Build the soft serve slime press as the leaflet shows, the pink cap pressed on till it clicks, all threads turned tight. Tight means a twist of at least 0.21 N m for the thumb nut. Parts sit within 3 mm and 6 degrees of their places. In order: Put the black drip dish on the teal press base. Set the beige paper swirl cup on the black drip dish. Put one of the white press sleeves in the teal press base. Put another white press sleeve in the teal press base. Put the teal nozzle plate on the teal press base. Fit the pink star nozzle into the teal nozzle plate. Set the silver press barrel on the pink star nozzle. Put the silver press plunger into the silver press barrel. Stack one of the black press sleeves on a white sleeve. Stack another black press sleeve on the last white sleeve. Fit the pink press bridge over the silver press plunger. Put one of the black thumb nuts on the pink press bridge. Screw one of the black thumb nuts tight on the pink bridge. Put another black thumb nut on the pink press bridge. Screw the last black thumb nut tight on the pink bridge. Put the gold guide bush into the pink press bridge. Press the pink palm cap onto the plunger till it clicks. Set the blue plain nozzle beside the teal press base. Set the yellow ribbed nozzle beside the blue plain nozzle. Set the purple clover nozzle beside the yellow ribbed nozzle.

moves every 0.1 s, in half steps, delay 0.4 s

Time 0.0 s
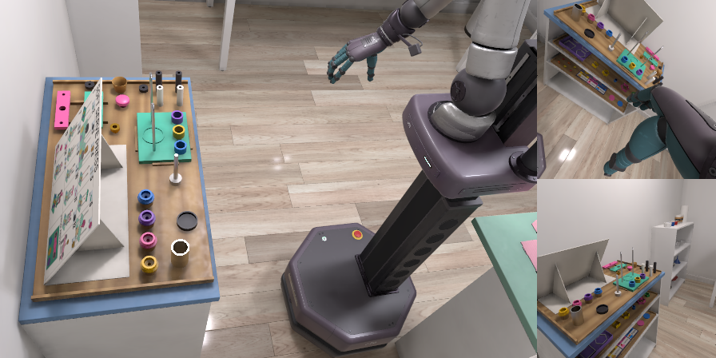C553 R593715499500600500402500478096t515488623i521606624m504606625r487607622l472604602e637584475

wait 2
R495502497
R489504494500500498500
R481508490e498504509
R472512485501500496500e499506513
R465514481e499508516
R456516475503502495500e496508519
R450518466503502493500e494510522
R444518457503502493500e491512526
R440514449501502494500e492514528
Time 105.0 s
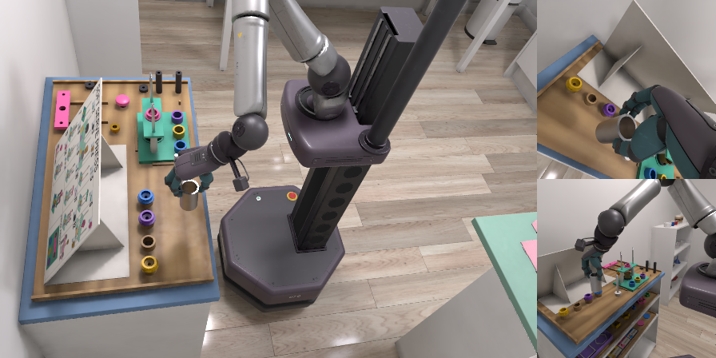C553 R489734406497599510402499481036t515520624i525570625m506572625r490541557l478542551e511642485

R462468624e571496606
R459474623e566508604
R456480624e561518599
R453486622e553526594
R449492621e546534588
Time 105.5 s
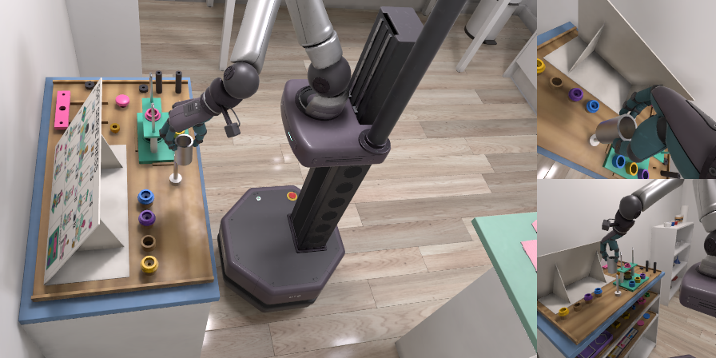C553 R482724432498599510402500480036t515520624i525570625m506572625r490543556l478542551e527633511

R444502618e537538578
R438516611e524542566
R435532598e502544551
R433550574e477544534
R446558548e465538519
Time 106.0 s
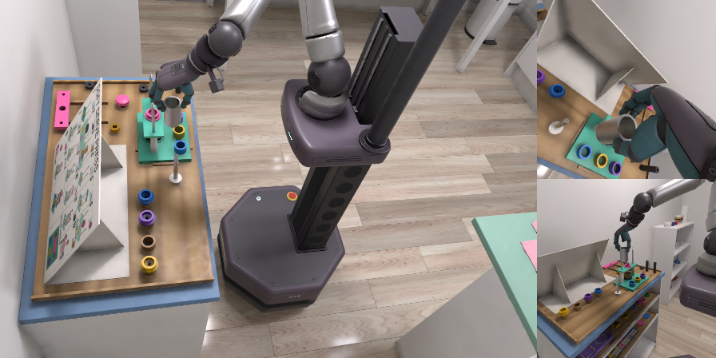C553 R472721459498600510402500480036t515520624i525570625m506572625r490543556l478542551e540638533

R466556522e465528508
R485540506e476518502
R498522499
hold
hold
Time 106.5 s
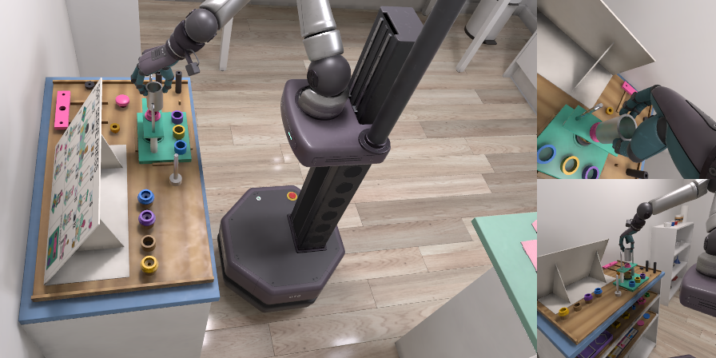C553 R458730477499600510402501480036t515520624i525570625m506572625r490543556l478542551e540647544

hold
hold
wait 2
R504498499
hold
hold
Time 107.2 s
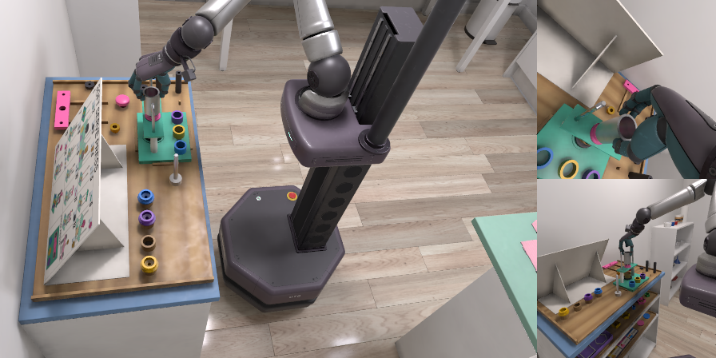C553 R456735477498599510402500481036t515520624i525570625m506572625r490543556l478542551e536650544

hold
R502500500
R503504497502500501500
R503508495
R503508497502500501500t503524494i497489498
R504506499
R504504499
R504506499
R502508500
R502512500
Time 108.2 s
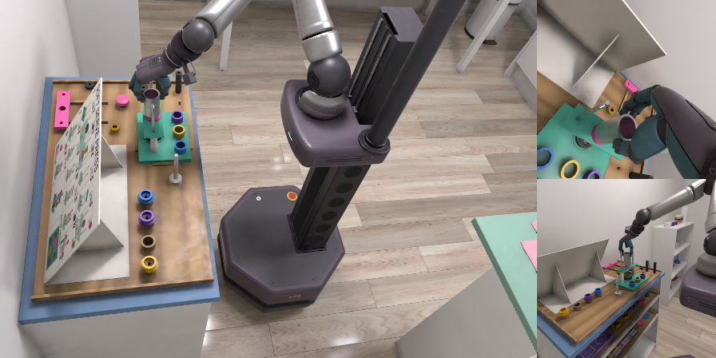C553 R457736477498599511402500481036t515520624i524570625m505572625r490543556l478542551e535649543

R502512501t501524494i499488497m501488496
R502510501
hold
hold
hold
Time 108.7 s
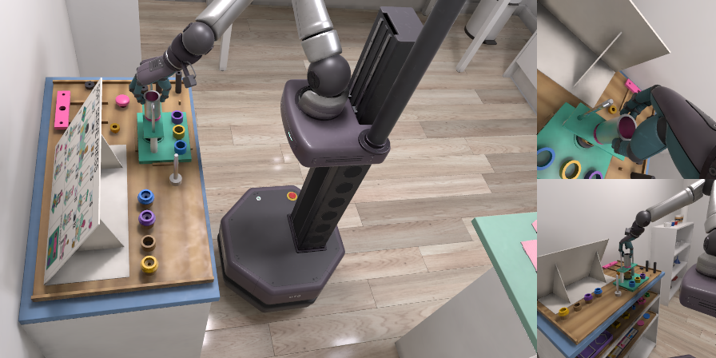C553 R457738477498599511402500481036t516520624i523571625m505572625r490543556l478542551e534650543

R502502500t500521495i499491498m500489497
Rt500509499i499496499m500495499
Rt500499500i500501500m500501500
Rt501497500i500503500m500503500
R502500500t501496500i500505500m500505500
Rt500493500i500510500m500508500r500498504l501498502
Rt499495500i500507500m500506500r500499504l500499502
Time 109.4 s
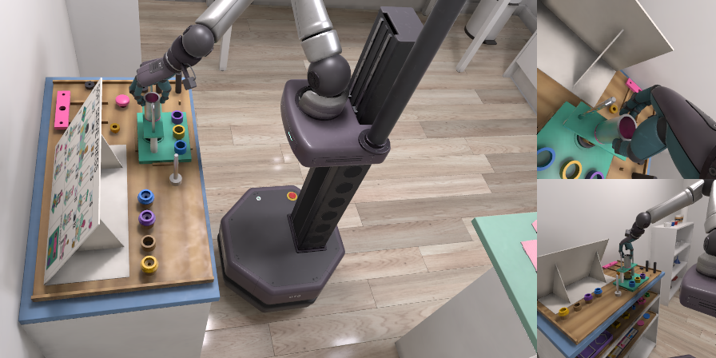C553 R457739477497599511402500481037t515520624i524571625m506572625r490543556l478542551e534650543

Rt499498500m500503500r500498507l501498505
Rl500500504
Rr500500504l500499503
Rr500500502l500500502
R504486499r500500502l500500502
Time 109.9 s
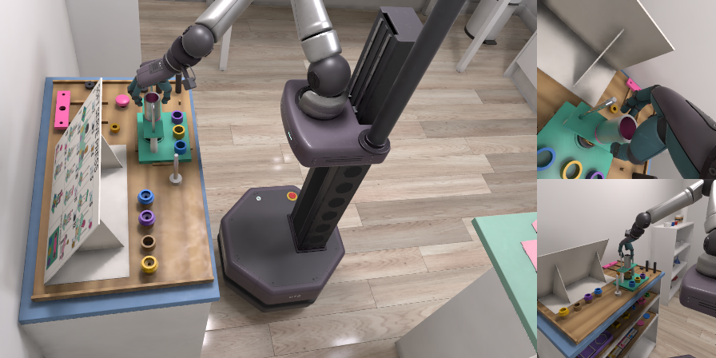C553 R457740477498599511402500481052t516513625i524580625m506580625r490542559l478540553e534651543

R504468499
R502454500e521484501
R502450501r500499501l501500501e523486501
R502462501e517490502
hold
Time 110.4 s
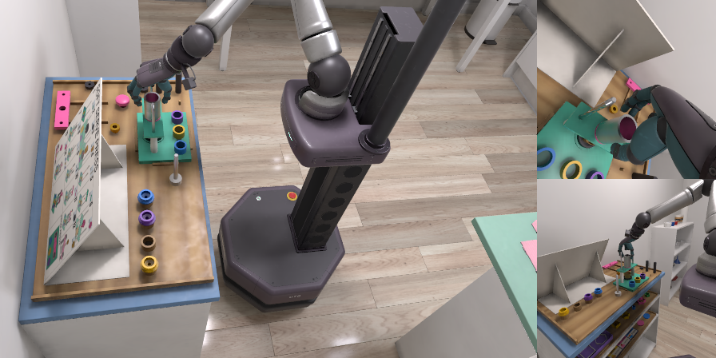C553 R457739477498599511402500481053t515513625i524580625m506581625r490541564l478540558e534650543

R502492500l500499501
hold
hold
hold
Rt500498500i499503501m500497499
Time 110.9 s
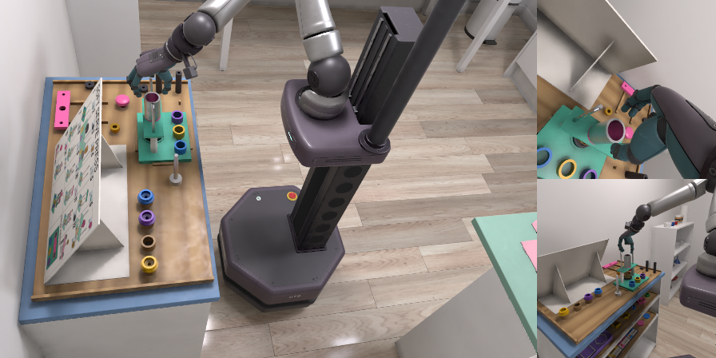C553 R457731477497599511402500481053t515513625i524580625m506581625r490540566l479540559e538647543

Rt500492501i497510501m499484491
Rt500483500i494519500m499468474
Rt500479499i493521498m500468457
Rt500483498i494515497m501480464
Rt500490498m501494476
hold
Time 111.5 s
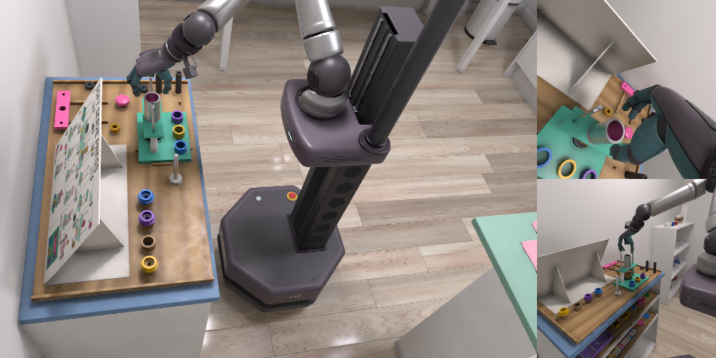C553 R457731477498599511402500481055t515508625i522587626m505570620r490540566l479539560e538647543

Rm500500495
hold
Rt500503501i500494502
R507480494t500512502i500483502
R511460485498500500500t500511501
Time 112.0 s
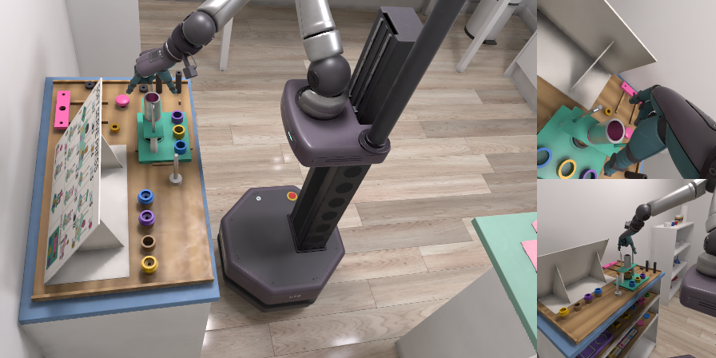C553 R457731477498599511402500481072t515488623i515606624m506544576r490540566l479539560e538647543

R527450457496500499500t500513500i500489499
R544458428494500499500t500509499i500492499e502476475
R559482402493498498500t500512500i500489500e485476462
R563506392491500498500t500514500i500487500e470478452
R563530392491500498500t500513500i500488500e455480443
R560548397491500498500t500511500i500489500e444488439
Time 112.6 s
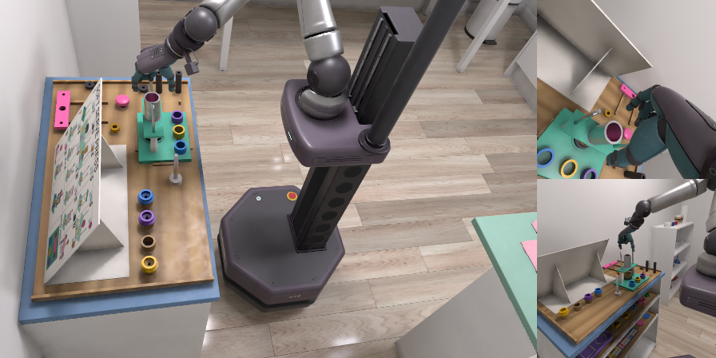C553 R458725474498599510402500481051t515500625i515588626m506544575r490540566l479539560e540645541

R555566411491500498500t500509500i500495500e434500440
R546578425491500498500t500508500i500496500e429514445
R532576451t500503499i500494499m500500499l500500499e434524458
R517564475t500501500i499498500m501500500l501500500
R506542492498500500500t500505499i500494499l500500499
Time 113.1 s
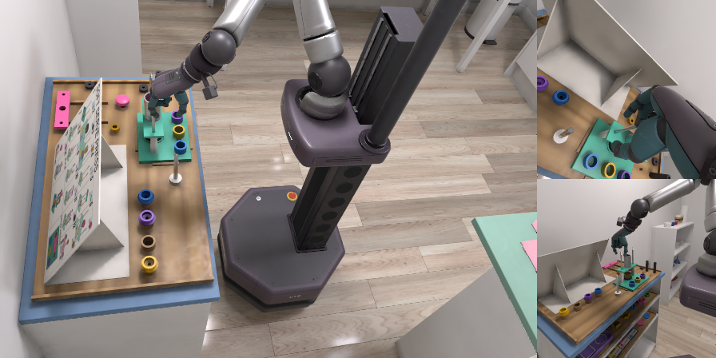C553 R471727451499600504402500481025t515518624i515572625m506543574r490540566l479539560e533640531

R504520499t500500501i500501500m500500501l501500500
Rt501506499i501494499m500500499r500501499
Rt500499501i500503501m499500500r500501500l500500501
Rt500499500
R500500502
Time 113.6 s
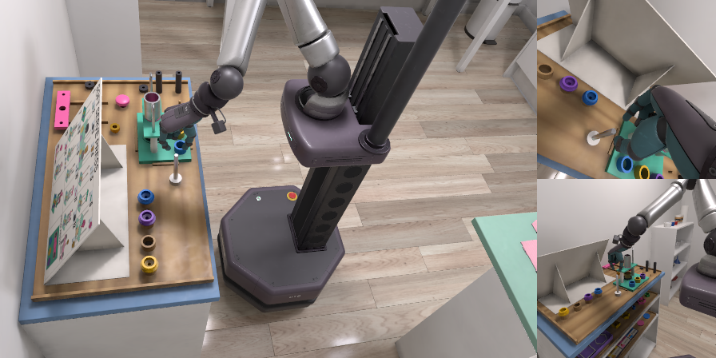C553 R477743440500600501402500481015t515525624i515566625m507543574r490540566l479539559e520644522

R500514502t500499500
R502532500
R502546500
R502548500
R502534501
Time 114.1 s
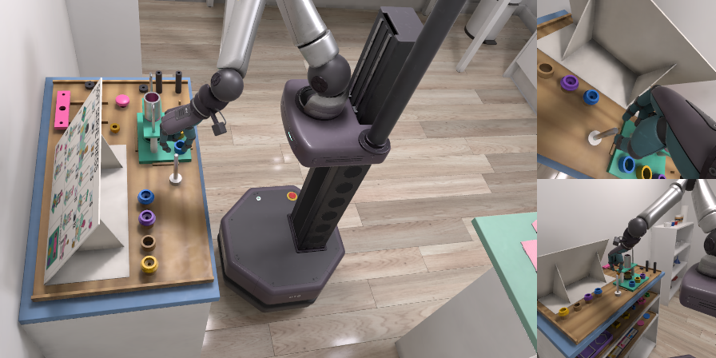C553 R477744440500600500402500481014t515526624i516567626m506543574r490541566l479539560e519645522

hold
R502504501
hold
hold
Rt500505500i500494500
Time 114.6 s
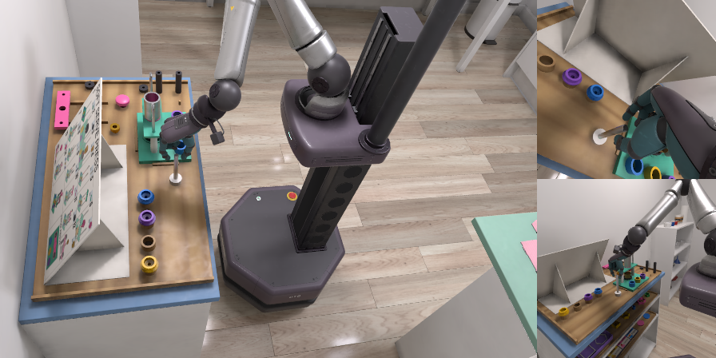C553 R477752440500600500402500481015t515526624i516567626m506543574r490541566l479539560e513649520

hold
Rt500505500i500494500
Rt500504500i500493500
Rt500504500i501494500
Rt500504500i501493500
Rt500504500i501493499
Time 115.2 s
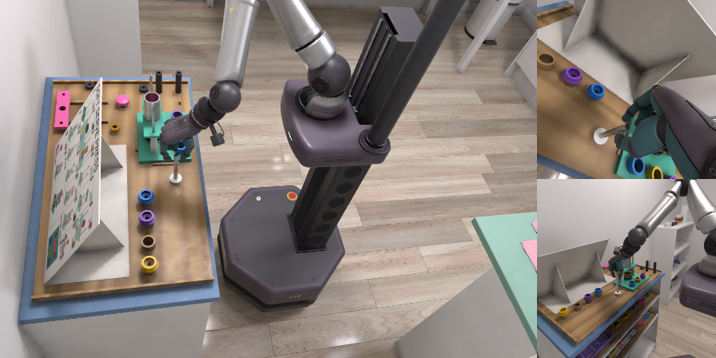C553 R477753440500600500402500481009t515529624i516564626m506543574r490541566l479539560e513650520

Rt500503499i500494498l500500499
Rt501508497i501490496m501500498r500500498l500500498
R502500501t501514495i502487494m501500497r500500497l501500497
R502494501i502488495
R502478501t501514496i502487496m500500497r499500497l501501497
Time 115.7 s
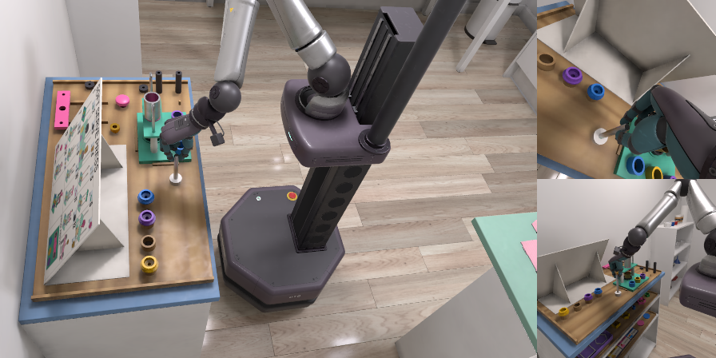C553 R477753440500600500402500481002t515533625i516557627m506543574r490541566l479539560e513650520

R507456502m500500497r499500497e531474511
R518432508t502513496i502487495m500500497l500500498e556458518
R527412518m500500497r500500497l500500498e583446528
R530396532e604442539
R523390544m500500497r500501497l500501498e613454553
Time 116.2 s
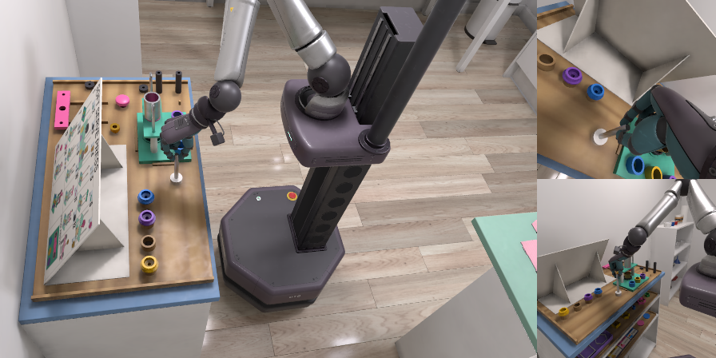C553 R477752440500600500402500481000t515534624i516555626m507543571r490541563l479539557e514649520

R511390555e608478567
R497396564m500500497r500501498l500501498e595506578
R483402574
R470410581500500498500
R459418586m500501498r500501499l500501499
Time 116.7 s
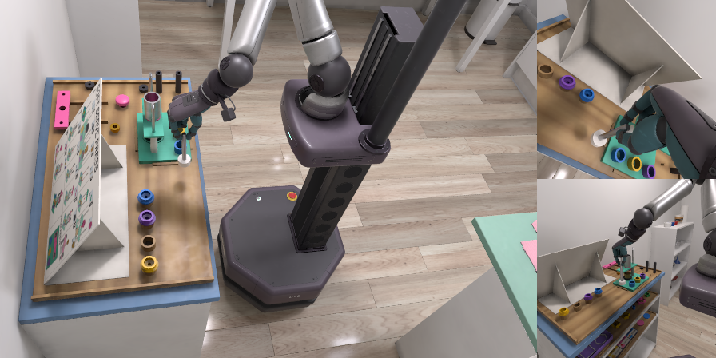C553 R482732445499600500402499481000t515534624i516555626m507544567r490541559l479540554e532638527

R447428587
R432442584e508540543
R420460577e487538530
R412486560e467532516
R419510538e458522504
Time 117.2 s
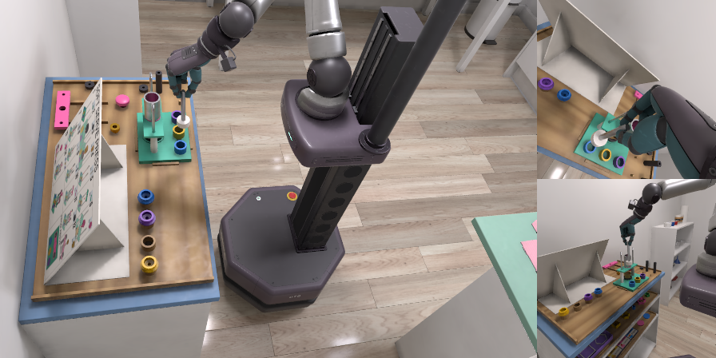C553 R477711461500600500402500481000t515534624i516555626m507544564r490542557l478541552e550643544

R446526517e465514498
R474528504
R494518499
hold
hold
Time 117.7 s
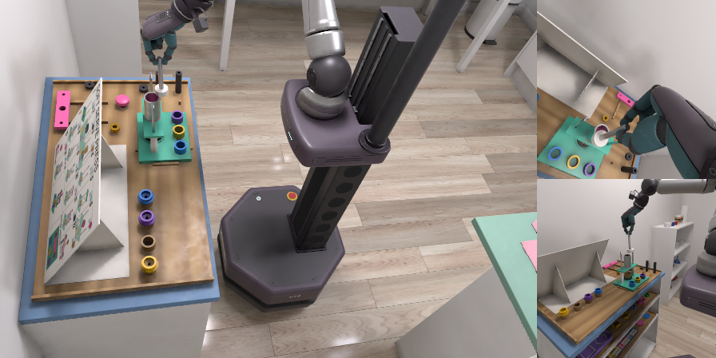C553 R460704477501600500402501480001t515534624i516555626m507545563r490542556l478542551e547650550

R502500500
hold
R502500500500500502500
R500504502499500504500
R500506502497500505500
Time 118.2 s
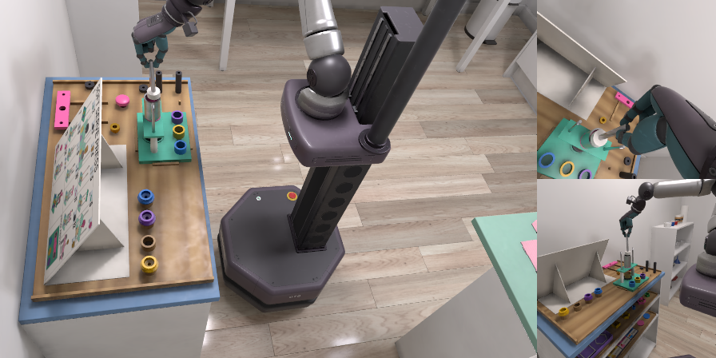C553 R456708477500600500402500481001t515534624i516555626m507545563r490542556l478542551e544651550

R500508502
R502508500499500502500
R502508500
R502508500
R502508501
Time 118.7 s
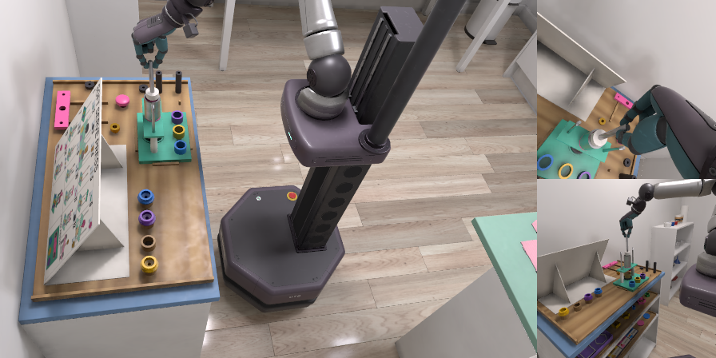C553 R456709478498600499402498481001t515534624i516555626m507545563r490542556l478542551e544652550

R502508500
R502506500
hold
hold
hold
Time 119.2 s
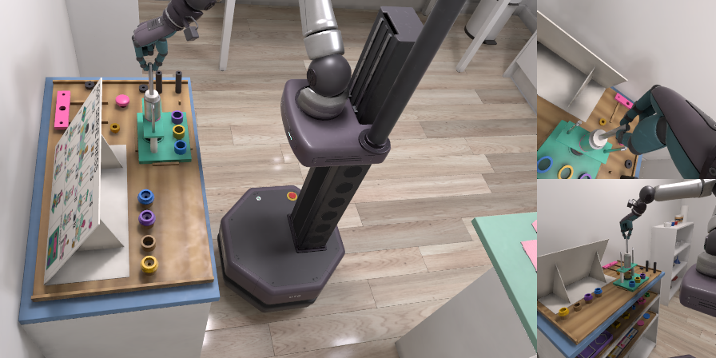C553 R456711478497600499402497481001t515534624i516555626m507545563r490542556l478542551e545652551

R504514499
R504530499e493512506
R502548500
R502554501
R502550500
R504538499
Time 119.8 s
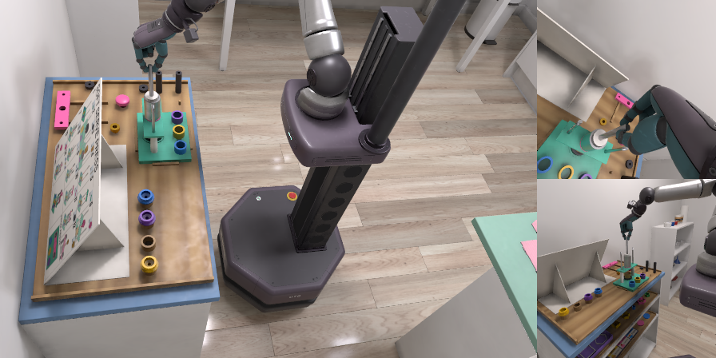C553 R456712478497600499402497481001t515534624i516555626m507545563r490542556l478542551e544652551

R502520500
hold
hold
hold
R502500500t501507498i501493498
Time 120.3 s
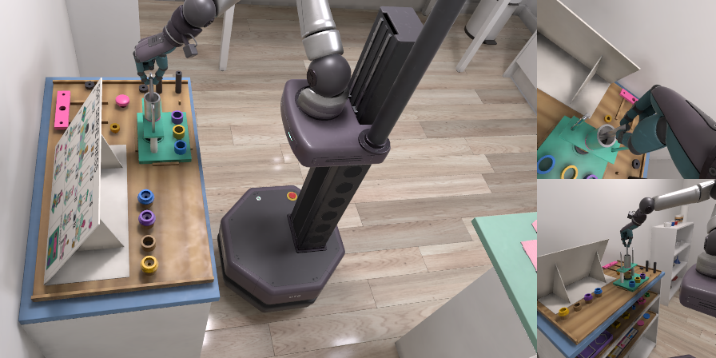C553 R456723478498600499402497481001t515534624i516555626m507545563r490542556l478542551e542655551

Rt499500500i500499500
Rt500498500i500502500
Rt500496500i500504500
Rt500490500i499513499m500500502r500499502l500499501
Rt500485500i499517499m500499507r500499504l500500503
Rt500490500i499513500m500499505l500499503
Rt500497500m500499507r500499507l501498506
Ri500501500m499500506r500499505
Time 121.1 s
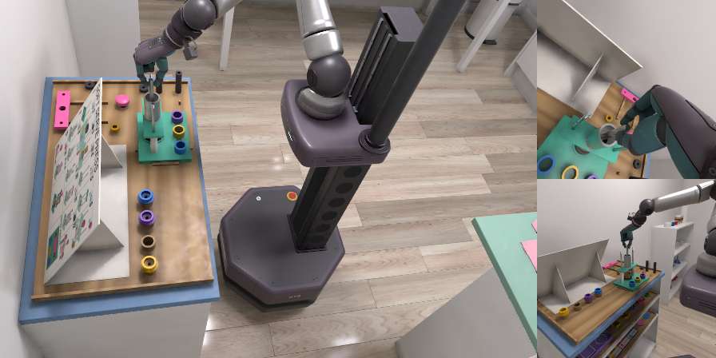C553 R456724478498600499402497481004t515532624i516557626m507545562r490542556l478542551e541655551

Ri500499500r500499505l500500503
Rl500500502
hold
R502484500m500500501
R502462500
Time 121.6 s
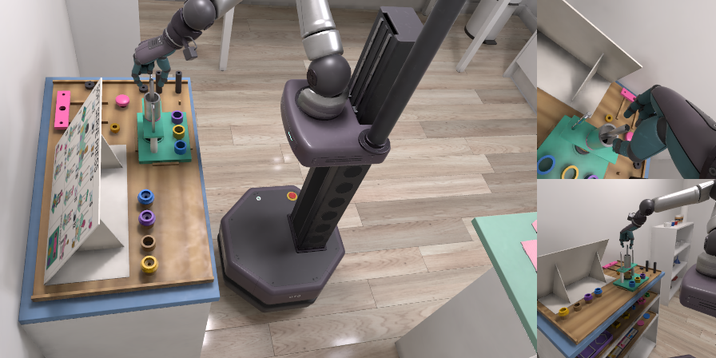C553 R456724478498600499402497481023t515520624i515573626m507543571r490540564l478539557e541655551

R502446518500494500500e522506515
R499446549500484500500e534532537
R498466585500476498500e545560557
R497496610500470498500e546582565
R498526620501468498500e544598565
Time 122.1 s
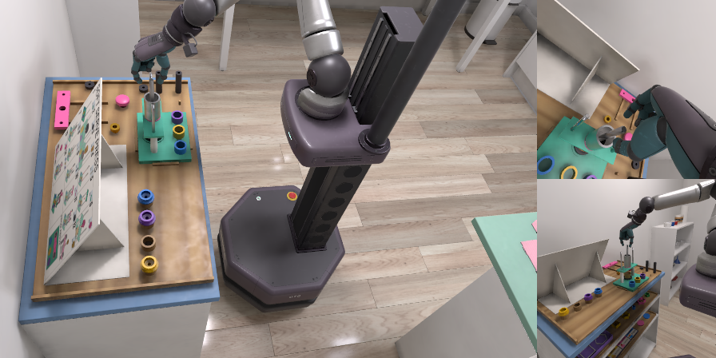C553 R456720478497600499402497480022t515521624i515573626m506543574r490540566l478539559e542654551

R496544620502468500500e537606559
R495558616502468500500e530606548
R495568610502466500500e524606540
R496580602502466500500e520602530
R498588593502466500500e513596521
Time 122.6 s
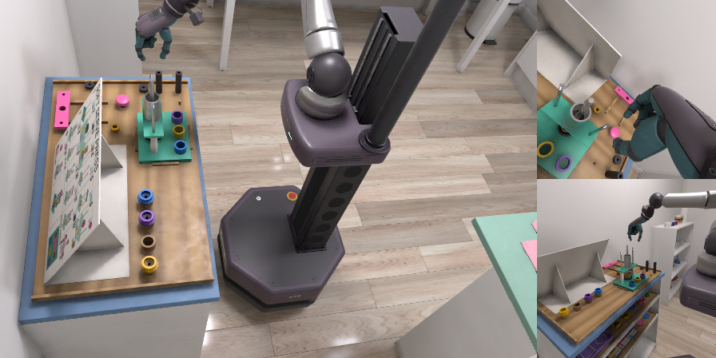C553 R455718498499600499408498462022t515521624i515573626m506543574r490540566l478539559e551667562

R498598577502468500500e503594514
R499602558502468500500e496586507
R501596537502474500500e495572503
R500578518502482500500e492550500
R501552504502490500500e496530499
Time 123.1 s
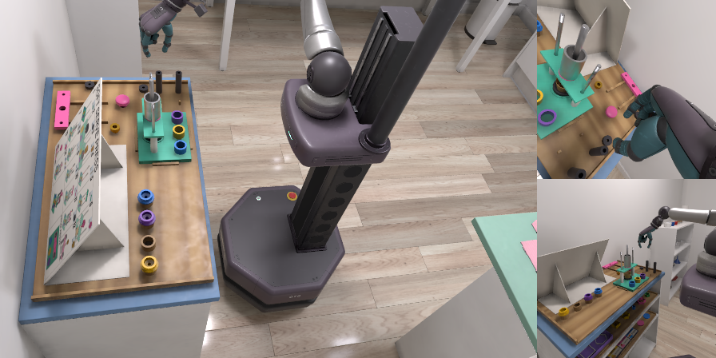C553 R454735522500600499420499440022t515521624i515573626m506543574r490540566l478539559e556690571

R502526500e496514499
Re500504500
hold
hold
hold
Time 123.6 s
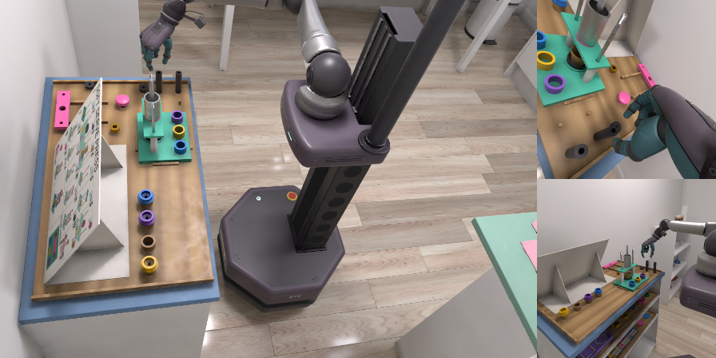C553 R453753528500600499431500428022t515521624i515573626m506543574r490540566l478539559e555705572

hold
hold
R501498496
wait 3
R503512497
R505526497
R505538497
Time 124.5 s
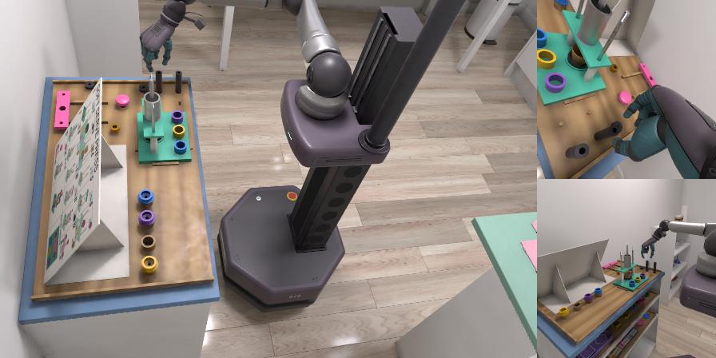C553 R453753528500600500431500428022t515521624i515573626m506543574r490540566l478539559e555706572

R503540497e504528499
R504538499e504528499
R502532500e500522498
R502520500
R501508498
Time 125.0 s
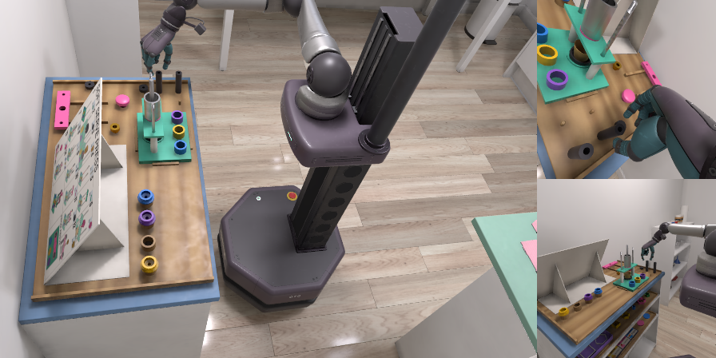C553 R454758528500600500431500428022t515521624i515573626m506543574r490540566l478539559e556707572

hold
hold
hold
Rt500505500i500494500
hold
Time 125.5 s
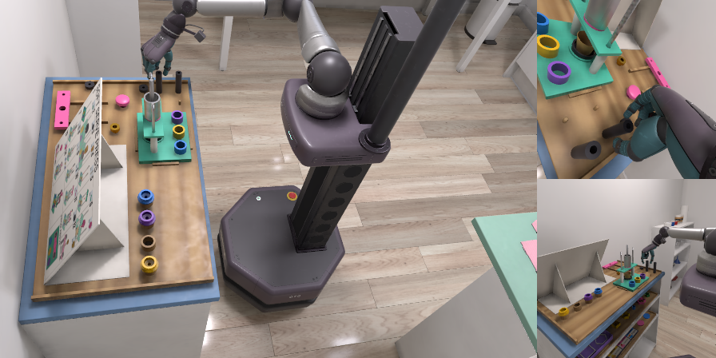C553 R454764528500600500431500428022t515521624i515573626m506543574r490540566l478539559e556711571

Rt500505500i500494500
Rt500505500i500494500
Rt500504500i500494500
Rt500504500i500494500
Rt500504500i501493500
Rt500504500i501493500
Rt500504499i500495498
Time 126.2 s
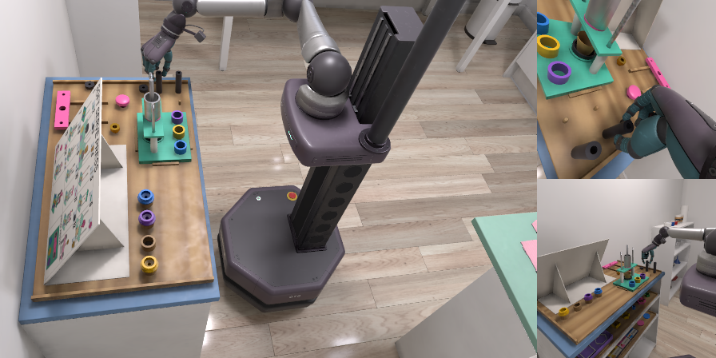C553 R454764528500600500431500428013t515527624i515566626m506543574r490540566l478539559e556711571

R502500500t501510497i501490496m500500498r500501498l501500499
Rt502516495i503485494m500500497r500500497l501500497
Rt502517494
R501490498t502517495i503484495m500500497r500500497
R501474498i502484494m500500497r500500497l501500498
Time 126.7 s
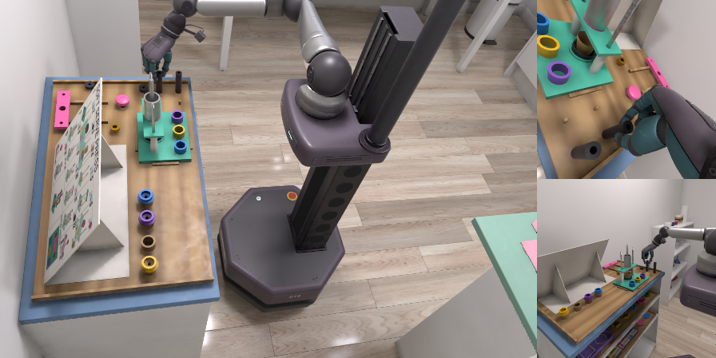C553 R454764528500600500431500428007t515530625i516560627m506543574r490540566l478539559e556711571

R501446498m500500497l501501498
R503418497m500500497r500500497l500501498
R504394489
R505382476t503516495m500500497r500500497l500500498e491444498
R505378460e488440495
